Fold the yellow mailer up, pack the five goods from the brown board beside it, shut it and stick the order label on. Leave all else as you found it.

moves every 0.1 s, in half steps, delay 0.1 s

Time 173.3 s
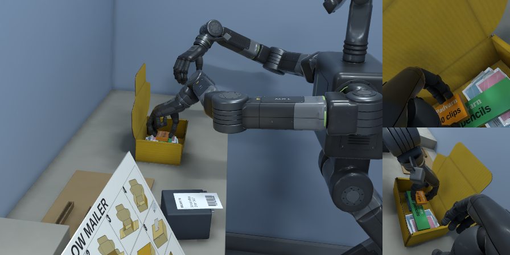C521 R510619670500597476429483431039t515520625i521574625m504574625r488575621l472577609e596604715 L490655622494600500600506494035t515481624i524431625m506431625r490458556l478459551e537601543

L504524498t500496500i500502500m500502500r500499500
Lt500501500i500499500m500499500r500501500
Li500499500r500501500
L500498497t501502500i500498500m500498500
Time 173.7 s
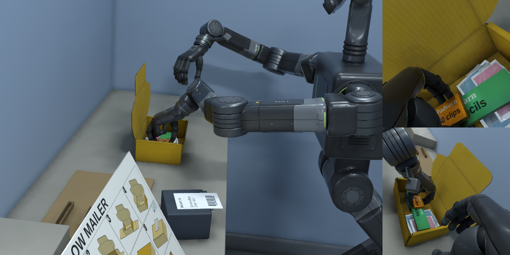C521 R511619670500597476429483431039t515520625i521574625m504574625r488575621l472577609e597604715 L490659622494600500600506494038t514483625i524430626m506430626r490458556l478459551e537604543

Lt500502500i500497500m500498500
Lt500505500i500493500m500493500r500500501l500501501
Lt500509500i500488500m500488500r500502503
Lt500506500r500501506l500501504
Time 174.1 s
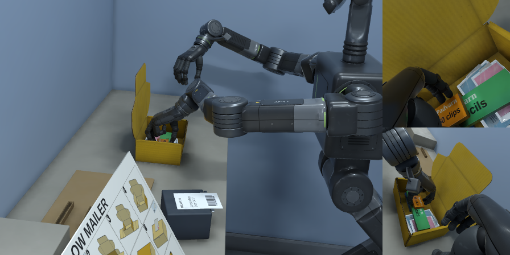C521 R511619670500597476429483431039t515520625i521574625m504574625r488575621l472577609e596604715 L489660621495600500600505494046t514486625i524425626m506425626r490458556l478459551e537604543

Lt501502500r500501504
Lr500500503l501501506
Lr500500502
Ll500500503
